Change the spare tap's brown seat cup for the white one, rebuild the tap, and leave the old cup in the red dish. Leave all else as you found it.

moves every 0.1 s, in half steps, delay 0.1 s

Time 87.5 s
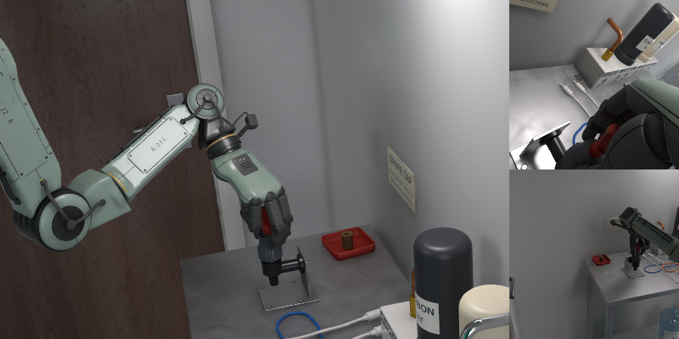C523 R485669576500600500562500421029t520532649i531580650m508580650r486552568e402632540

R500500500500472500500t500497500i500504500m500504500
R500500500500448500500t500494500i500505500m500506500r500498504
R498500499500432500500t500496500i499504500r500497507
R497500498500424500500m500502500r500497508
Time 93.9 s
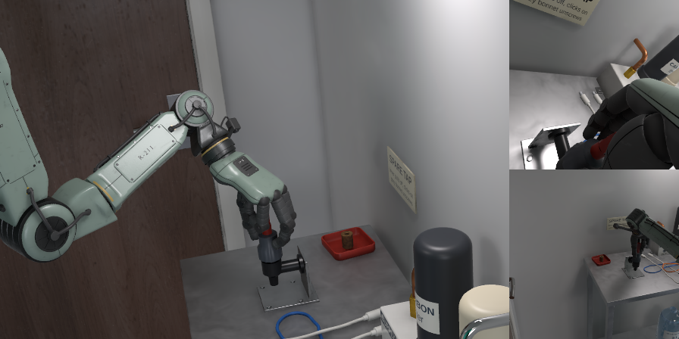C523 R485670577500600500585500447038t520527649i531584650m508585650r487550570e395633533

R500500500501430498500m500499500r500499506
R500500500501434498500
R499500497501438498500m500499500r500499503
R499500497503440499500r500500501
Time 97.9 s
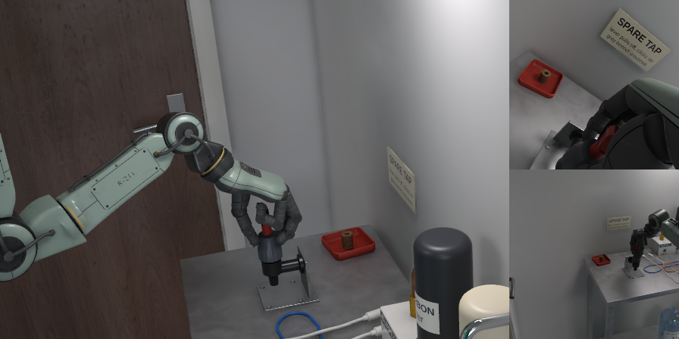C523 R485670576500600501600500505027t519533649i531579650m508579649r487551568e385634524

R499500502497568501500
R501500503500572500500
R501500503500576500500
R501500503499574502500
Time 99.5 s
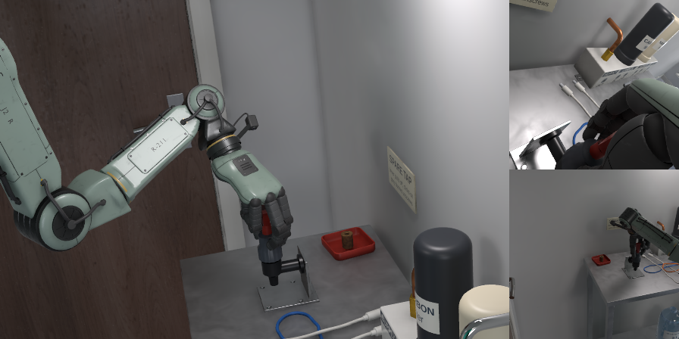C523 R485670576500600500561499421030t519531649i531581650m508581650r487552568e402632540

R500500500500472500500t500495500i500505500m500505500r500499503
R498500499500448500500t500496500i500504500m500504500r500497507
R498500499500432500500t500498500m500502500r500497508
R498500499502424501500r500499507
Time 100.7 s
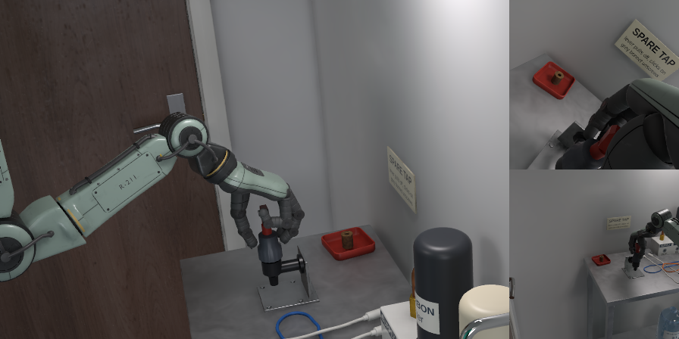C523 R485670576500600499595500531039t519527649i531585650m508586650r487549580e384634524

R500500500500444500500
R500500500500442500500
R501500498500438500500
R503498499500436500500
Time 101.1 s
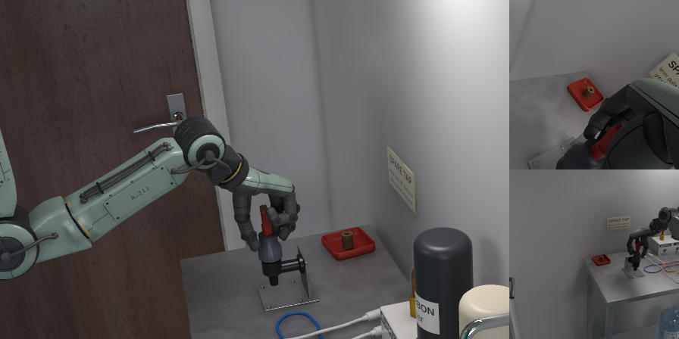C523 R485670576500600500573500568039t519527649i531585650m508586650r487549580e387634526

R501500498499430502500
R501502498499426502500
R503502499499420502500
R502500501499416502500t500502500i500497500m500499500
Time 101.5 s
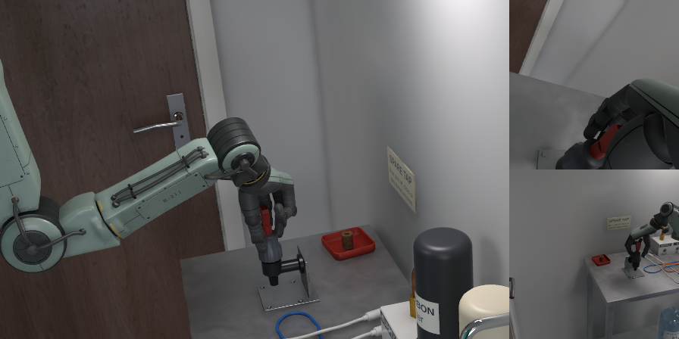C523 R485670576501600500529500596039t519527649i531585650m508586650r487549580e399633529

R502498501501422503500t500505500i500494500m500495500
R500500500499434502500t500505500i500494500
R500500500499460502500t500505500i500494500m500495500
Rt500505500i500499500m500495500
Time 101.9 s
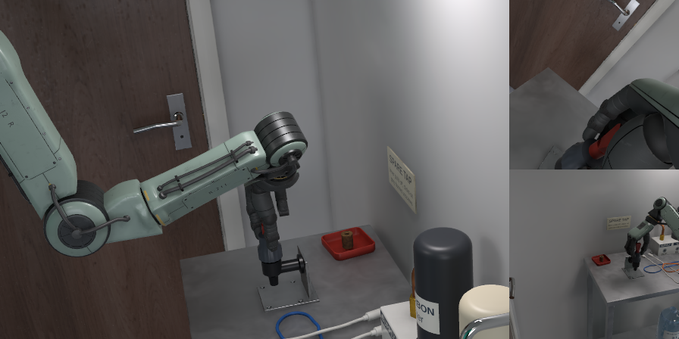C523 R486670576501600500472500596031t520531649i531580650m508582650r487549580e416630532

Rt500499500m500495500
R498500499500502500500t500504499i499495499m500499500
Rt501511497i499491498m500497498r500500498
R501500498500504500500t501516496i499490497m500495497r500500496
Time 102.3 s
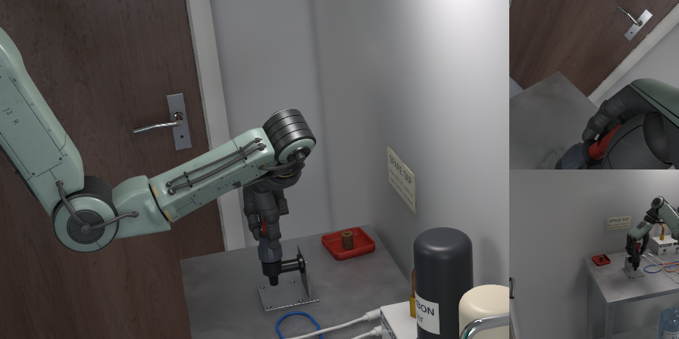C523 R485670576500600500466500594028t520531649i531579651m508579650r487549580e418629532

R501500498500526500500i499492498m500494498
R500500500500550500500i498491498r500500496
R498500499500570500500t502515496m499493497r500500497
R498500499498582499500t502517496i498490497r500500497
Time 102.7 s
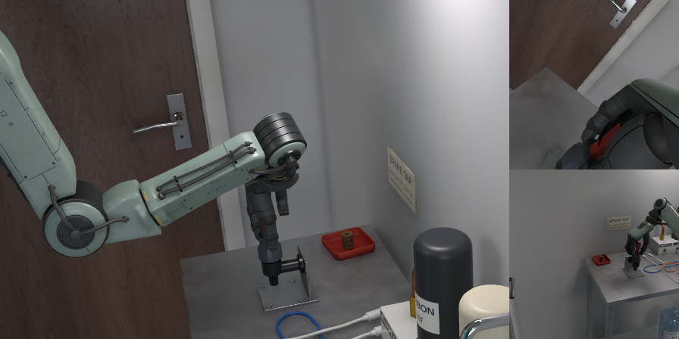C523 R485670576500600500485500599026t519533649i531578650m508579650r487549575e413631531

R500500500498582499500t503518495i498489497m499492497r500501497
R500500500501580498500t503519495i498488497m500491497r500501497
R498500499501574498500r500501497
R498500499499566497500r500501497
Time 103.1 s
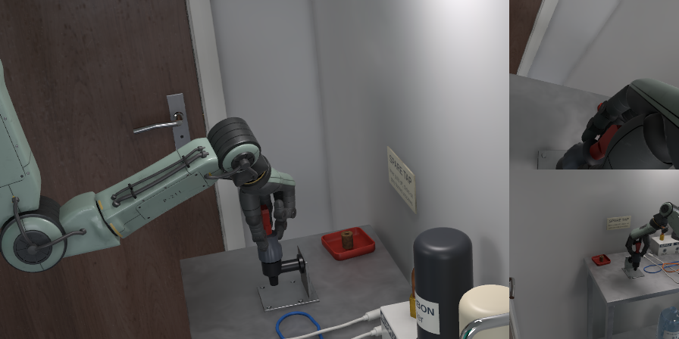C523 R485670576499600500545500589025t519533649i531578651m508578649r487550571e395633528

R500500500498562499500
R500500500500560500500
R498500499500558500500r500501499
R498500499498556499500
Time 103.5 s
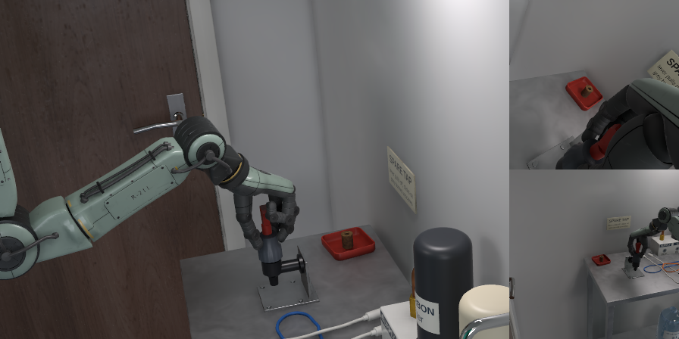C523 R485670576500600500582500558025t519533649i531578651m508578649r487551568e385634525

R500500500498558499500
R500500500500558500500
R500500500500558500500
R500500500500562500500
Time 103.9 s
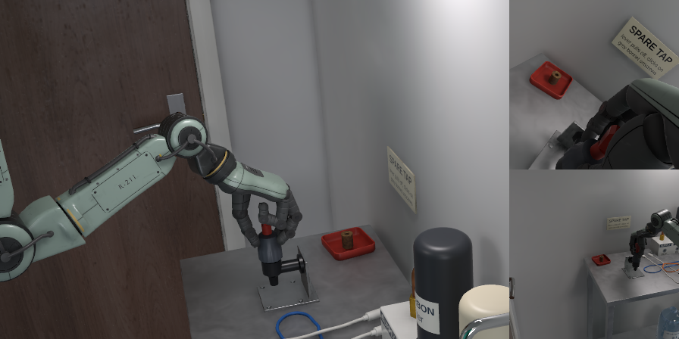C523 R485670576500600500598500518025t519533649i531578651m508578650r487551568e384634524

R499500502500564500500
R499500502499568502500
R500500500499574502500
R500500500499576502500
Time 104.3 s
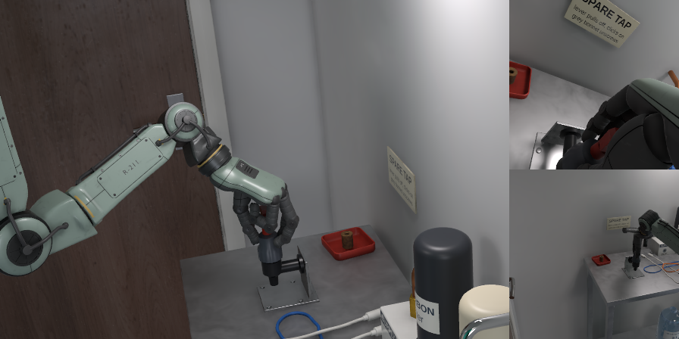C523 R485670576501600501595500469025t519534649i531578651m508578650r487551568e390634528

R500500500499572502500
R500500500499564502500
R499500502499540502500
hold
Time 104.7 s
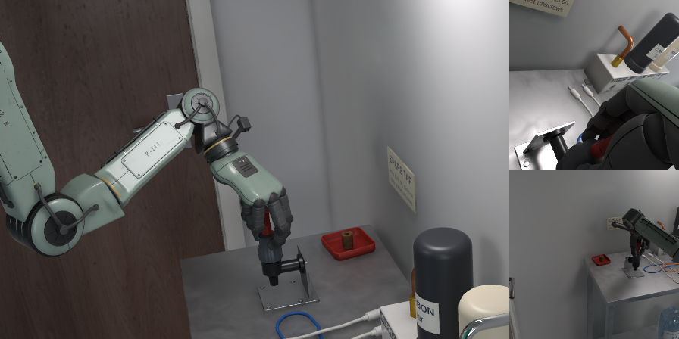C523 R485670576501600500566500425025t519533649i531578651m508578649r487551568e401632539

hold
Rt502516496i499490497m500493498
Rt501506499i500496499m500497499
R500500500500498500500t499500500i499500500m500501500
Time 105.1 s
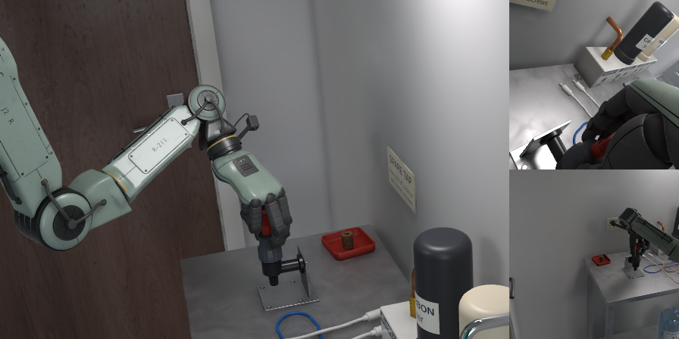C523 R485670576500600500561500421025t519534649i531578651m508578650r487551568e403632540

Rt500499500i499501500
R500500500500498500500m500501500
R500500500500494500500t500499500i500501500
R498500499500472500500t500498500i500502500m500502500
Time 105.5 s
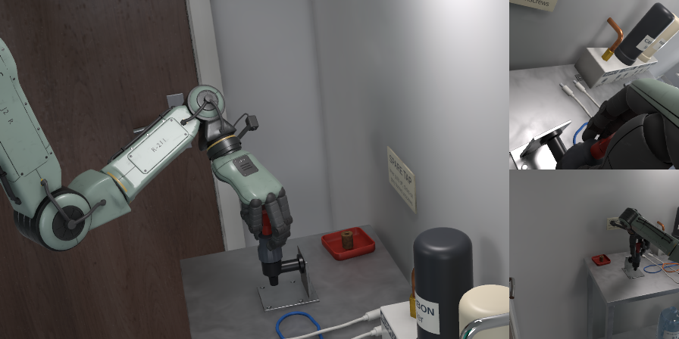C523 R485670576500600500562499421029t519532649i531580651m508580650r487551568e402632540

R498500499502448501500t500494499i500507499m500507499r500499503
R498500499502432501500t500495500m500508500r500499506
R498500499501424498500t500498500i500504499m500504500r500499506
R501498498501426498500i499500500m500499500r500499507
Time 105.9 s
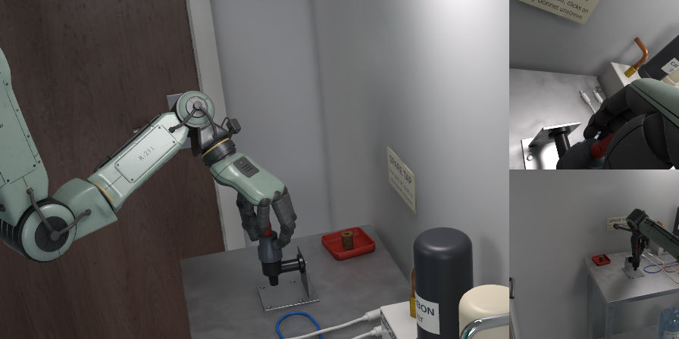C523 R485670576499600500585501447040t519527648i531585650m508587649r487550571e396633533

R501498498501430498500i500499500r500499506
R500500500501434498500m500498500r500499504
R500500500501438498500r500499502
R501498498501440498500
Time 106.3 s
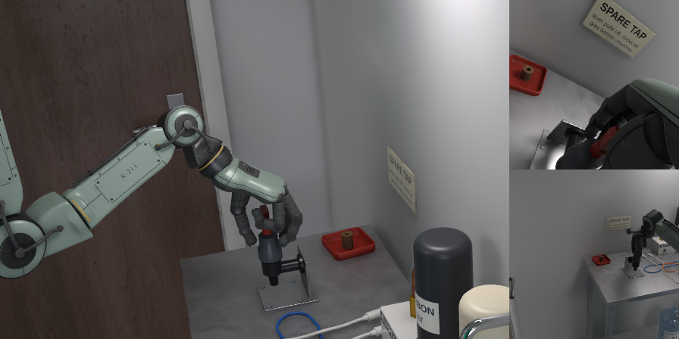C523 R485670576500600499600500498039t519527649i531586650m508586650r487549578e386634525

R501500498501442498500
R500500500503444499500
R501500498502444501500
R501500498500444500500
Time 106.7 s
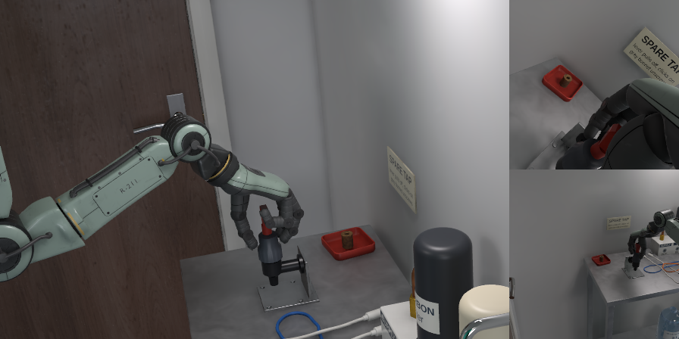C523 R485670576500600500591500541039t519527649i531585650m508585650r487548579e384634524

R503500499500442500500
R501500498500438500500
R501500498500436500500
R500500500499430502500
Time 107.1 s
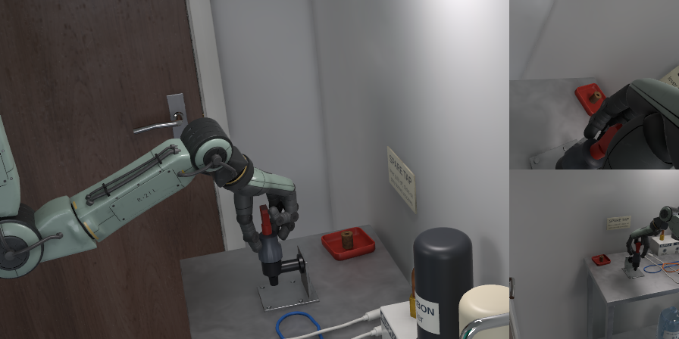C523 R485670576501600500564499577039t519527649i531585650m508585650r487548579e389634527

R502500501499426502500
R503500499499420502500
R501500498499416502500t500501500i500498500m500499500
R503500499499422502500t500505500i500495500m500496500
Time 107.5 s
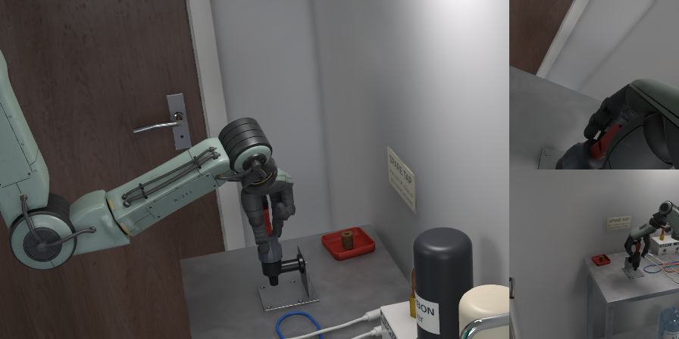C523 R485670576501600500513500599039t519527649i531585650m508585650r487548579e404632529

R502500501499434502500i500495500m500496500
R499500502499460502500t500505500i500495500m500495500
Rt500504500i500495500m500495500
Rt500499500i499500500m500495500
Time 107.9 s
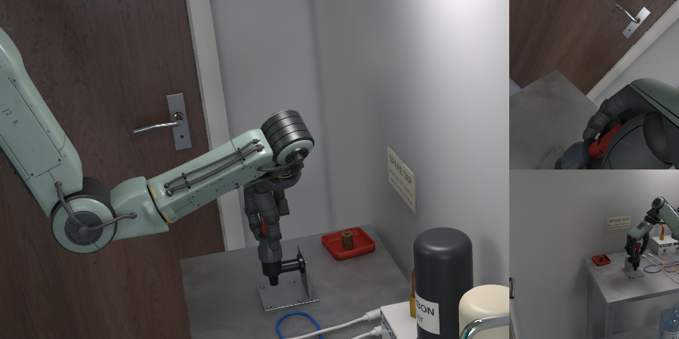C523 R486670576500600500467500594030t519531649i531580650m508581650r487548579e418629532

Rt501506498i499497499m500499499
R501500498500502500500t501514496i499494498m500496498r500500497
R501500498500506500500t502521495i499491498m500493497r500500496
R498500499500526500500t501516496i499492498m500494497
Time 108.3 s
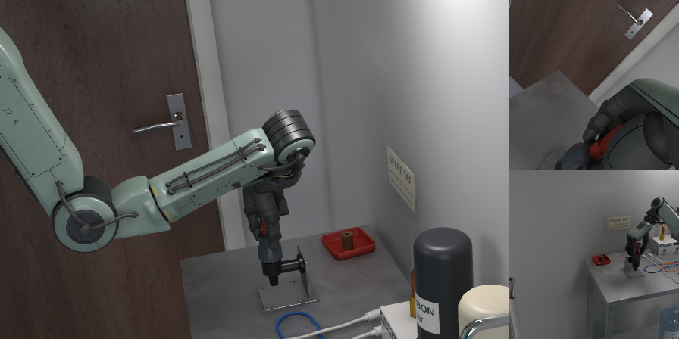C523 R486670576500600500467500594028t520532648i530579650m508579650r487548578e418629532

R498500499500550500500m500493498r500500497
R497500501500570500500r500500497
R499500502500582500500t503515496i499491497m500492497r500500497
R500500500500582500500t503517496m499491497r500501497
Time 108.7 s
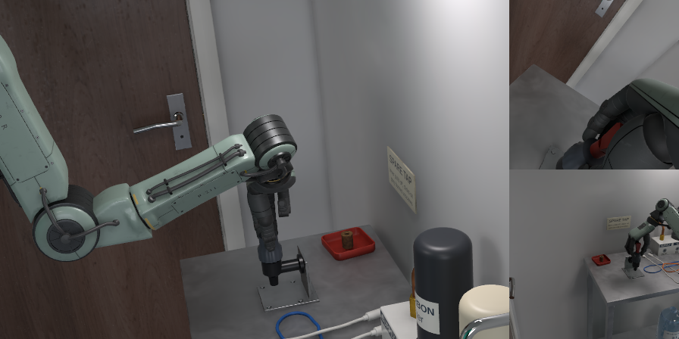C523 R485670576500600500500500600026t518534648i531579650m508580650r487548574e408632530

R500500500501578498500i499491498r500501497
R497500501499574497500r500501497
R497500501499568497500t503518495r500501497
R500500500501562498500
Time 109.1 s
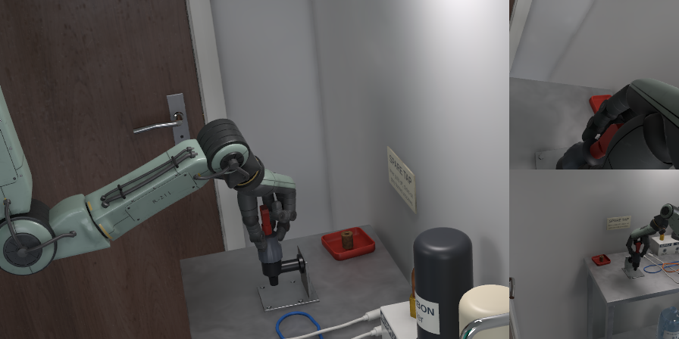C523 R485670576500600500557500582026t518534648i531579650m507579649r487550570e392634527

R500500500500560500500
R499500502500558500500r500502499
R499500502498556499500
R500500500498556499500
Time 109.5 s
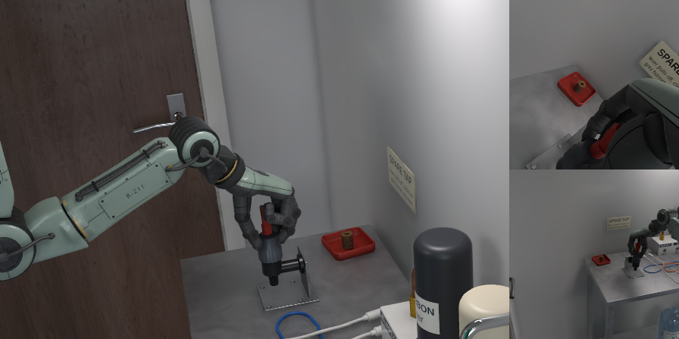C523 R485670576500600500588500548026t518534648i531579650m507579650r487551568e384634525

R500500500500558500500
R499500502500560500500
R500500500500562500500
R502500501500564500500
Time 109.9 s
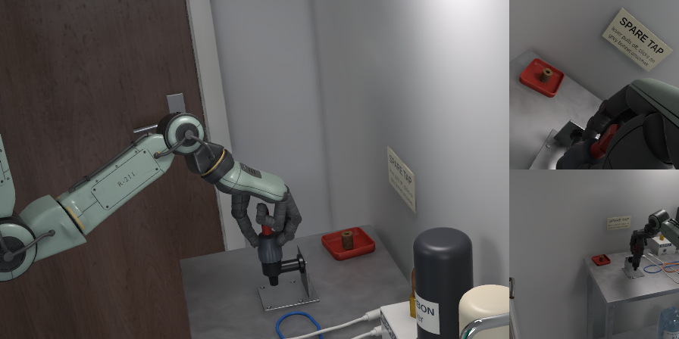C523 R485670576500600500600500506026t518534648i531579650m507579650r487552567e385634524

R502500501500568500500
R502500501499574502500
R502500501499578502500
R502500501499574502500
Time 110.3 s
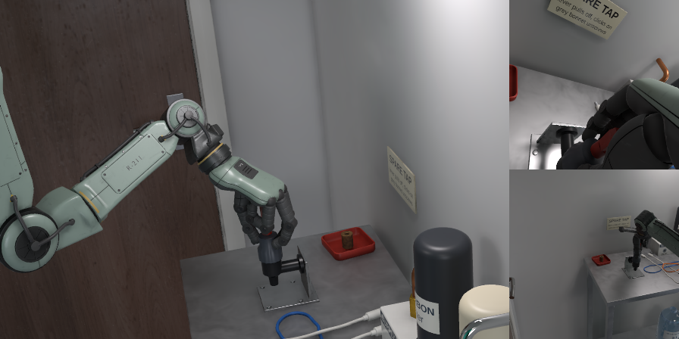C523 R485670576501600500590500456026t519534648i531579650m507579650r487552567e393634530

R502500501499564502500
R500500500499538502500t504517495i498490497
R500498500499514502500
hold
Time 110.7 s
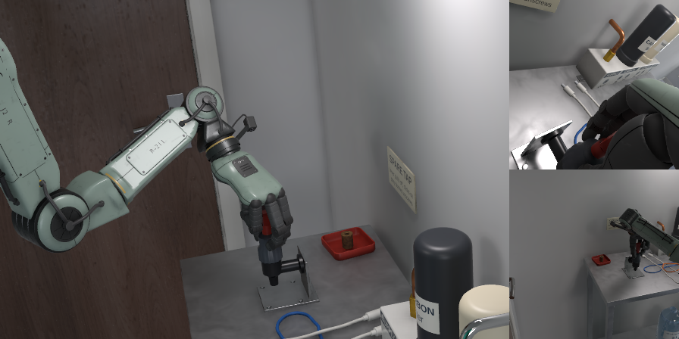C523 R485670576501600500562499421026t518534648i531579650m507579650r487552567e402632540

hold
Rt502510498i499495499m500496499
R500500500502498501500t500501500i500499500m500499500
Rt500499500i500501500m500501500
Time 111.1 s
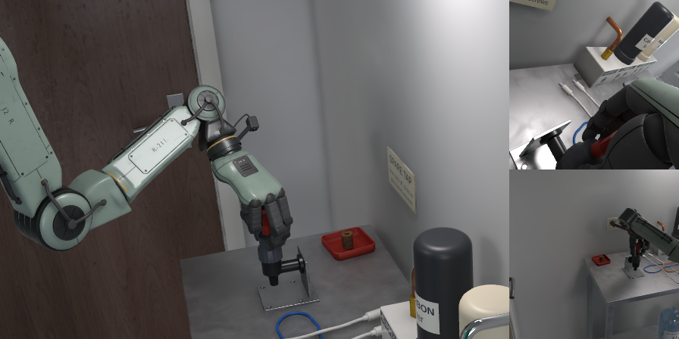C523 R485670576500600499561499421026t519534648i531579650m507579650r487552567e402632540

hold
R500500500500498500500t500500499i500501500m500501500
R500500500500494500500t500499500i500501500m500501500
R500500500500472500500t500496500i500505500m500505500
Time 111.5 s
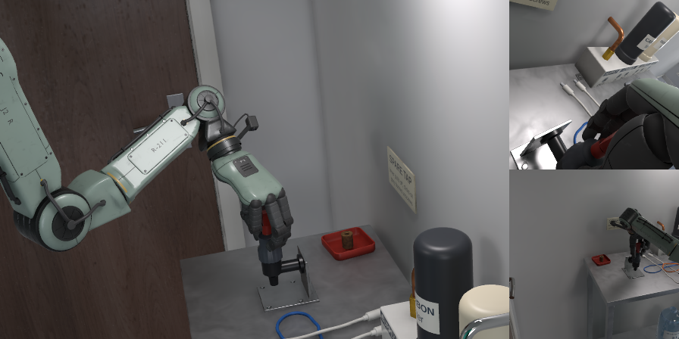C523 R485670576500600500562500421030t519532648i531580650m507580650r487552567e402632540

R500500500500448500500t500495500m500506499r500498505
R499500497500432500500t501497500r500496508
R498500496501424498500i499501500m501501500r500497508
R498500499501426498500r500499506
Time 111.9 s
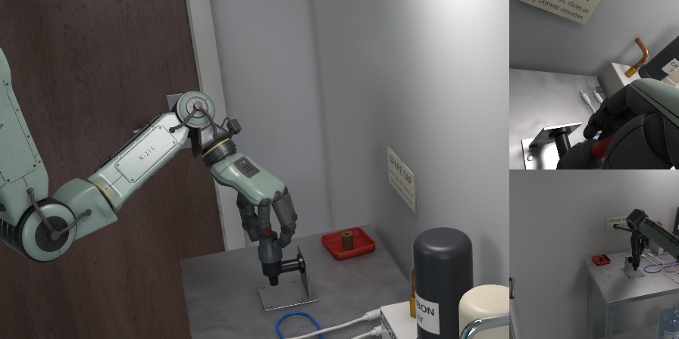C523 R485670576499600500588500453039t519527648i531585650m507586649r487549573e393634530

R500498500501430498500r500500504
R500500500501434498500r500500503
R500500500501438498500
R501500498501442498500r500500501
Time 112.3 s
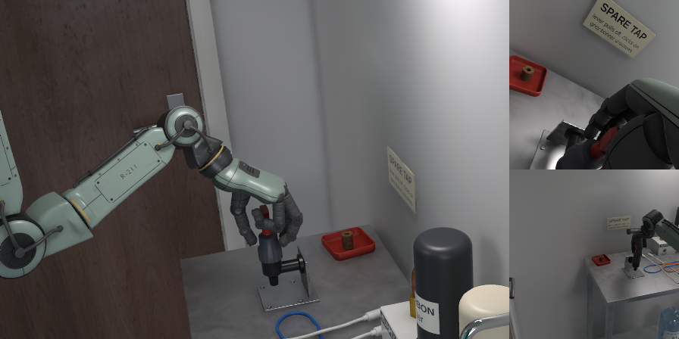C523 R485670576500600499600500498039t519527648i530585650m508586650r487548579e386634525

R499500497502442501500
R498500499502442501500
R503498499501444498500
R503500499500444500500
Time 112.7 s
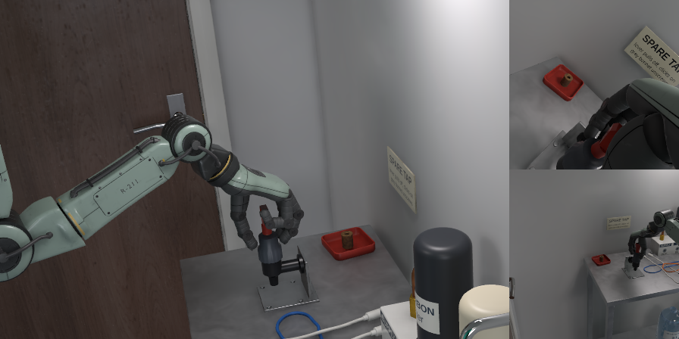C523 R485670576500600500591500541039t519527648i530585650m508586650r487548579e384634524

R500500500500442500500
R501500498500438500500
R501500498500436500500
R501500498499432502500
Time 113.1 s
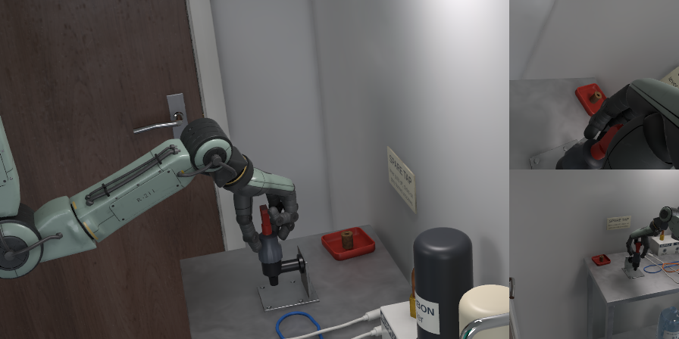C523 R485670576501600500564500577039t519527648i530585650m508586650r487548579e389634527

R500500500499426502500
R503500499499418502500
R503502499499416502500i500497499m500499500
R502500501501422503500t500504500i500494499m500496500
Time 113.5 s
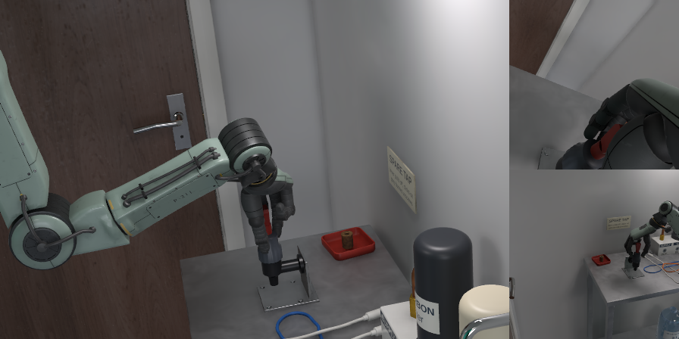C523 R485670576501600500513500599039t519527648i530585650m508586650r487548579e404632529

R500500500499434502500i500495500m500495500
R500500500499460502500t500504500i500496500m500495500
Rt500503500i500501500m500495500
Rt500498500m500495500
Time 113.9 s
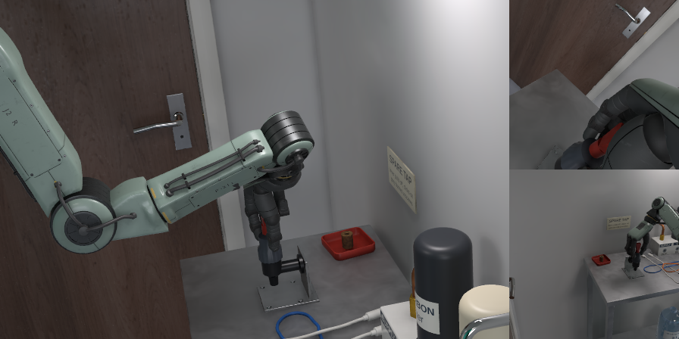C523 R486670576500600501466499594030t520531648i531581650m508580650r487548579e418629532

Rt500502500i500498500m500499500
R498500499500502500500t501512498i499493499m500495498r500500498
R498500499500506500500t502521495i499489498m499491496r500500496
R498500499500526500500i499490497
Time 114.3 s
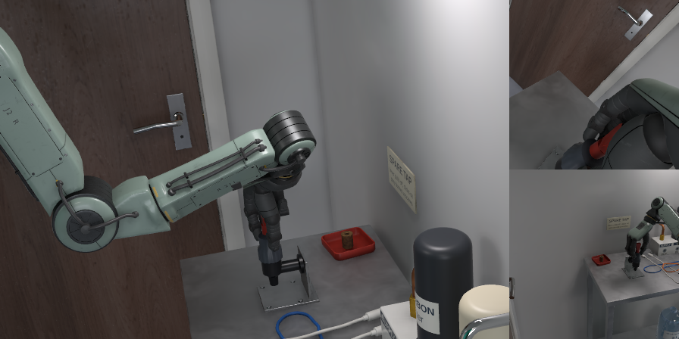C523 R486670576500600501466499594028t519532648i530580650m508579650r487548579e418629532

R498500499500550500500t503521494i499489497m499489496r500500496
R498500499500568500500t503521494i499488497m500489496r500500497
R498500499500578500500t503524493i498487497m500488496r500500497
R498500499500580500500t503525492i498486496m500487495r500501497
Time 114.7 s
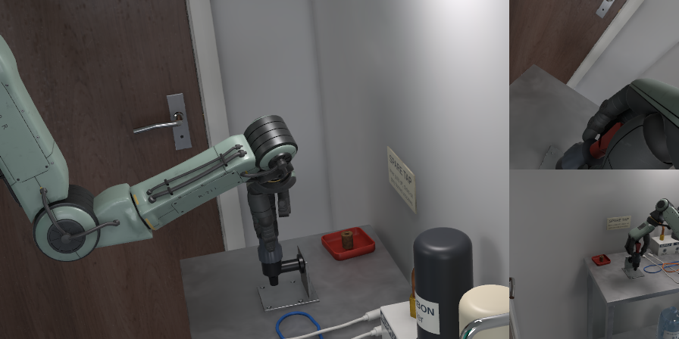C523 R486670576500600500499500600026t519533648i531579650m508578649r487548574e409632530

R497500501498578499500r500501497
R497500501498574499500r500501497
R497500501501568498500i498487496r500501497
R497500501501564498500
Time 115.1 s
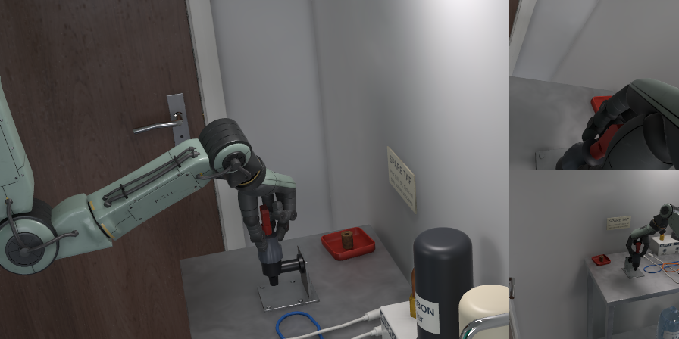C523 R485670576499600500555501584026t519533648i531578650m508578650r487550570e393634527

R497500501498560499500
R497500501498560499500r500502499
R497500501500558500500
R499500502500558500500
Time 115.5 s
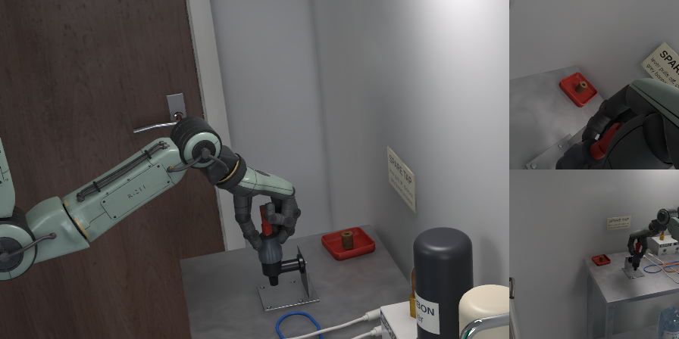C523 R485670576500600500587500550026t519534648i531578650m508578650r487551568e384634525

R499500502498558499500
R499500502498554499500
R499500502500550500500
R499500502500550500500
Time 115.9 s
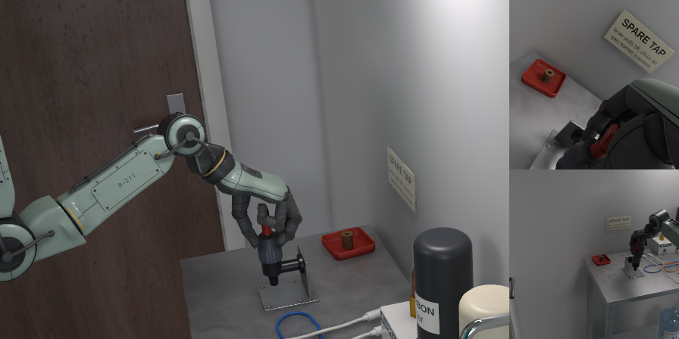C523 R485671576500600500600500510026t518534648i531578650m508578650r487552567e384634524

R500500500497548501500t507525492
R500500500497548501500
R500500500500548500500
R500500500500548500500t510525492
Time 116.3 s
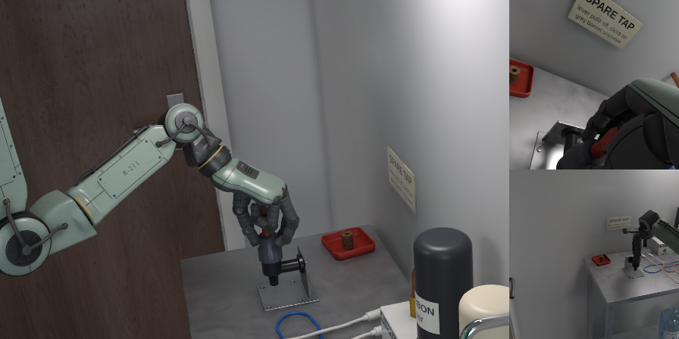C523 R485671576501600500596499474025t515534648i532577650m508579650r487552567e389634527

R500498500499548502500
R500498500499548502500
R500500500499548502500t513525492i497488496
R498498499499534502500
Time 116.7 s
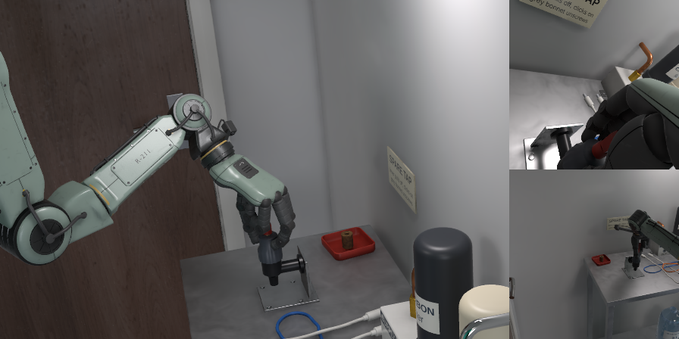C523 R485671577501600500581499442024t513534648i532576649m508579650r487552567e396633534

Rt516525492m499485494
hold
R496498495500504500500t518525492m499484494
hold
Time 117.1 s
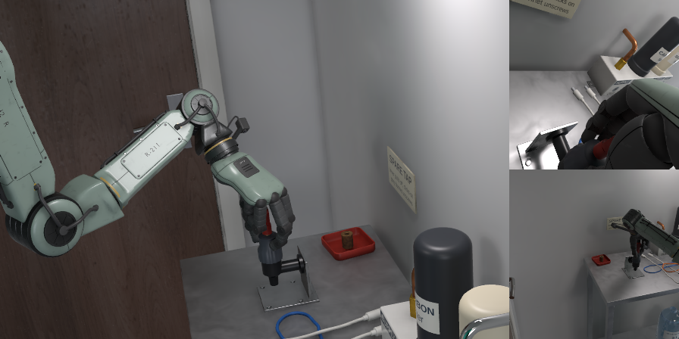C523 R486671577500600500572499431024t512535647i532575649m509580650r487552567e399633537

Rt519525492
R498498499500500500500
Rt520525492
hold
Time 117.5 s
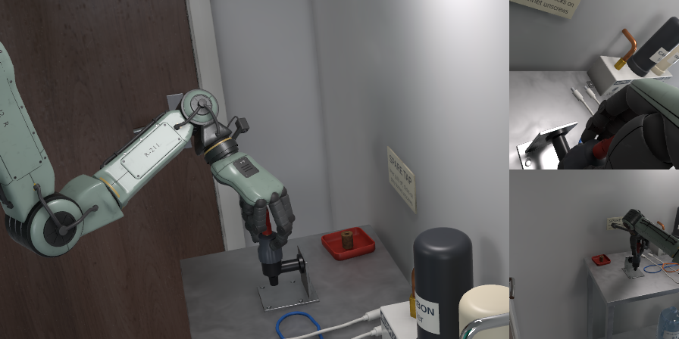C523 R486671577501600499572499431024t513535647i532575649m509580650r487552567e399633537

hold
hold
R500500500500500500500
hold
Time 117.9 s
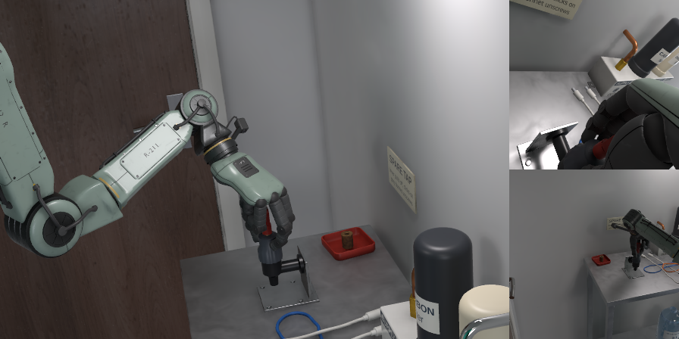C523 R486671577501600500573499432024t515534648i532576649m509580650r487552567e399633537

Ri496488496
hold
R498500499t511516496i498493498m499490497
R498500496500506500500t502503500i500499500m500498500
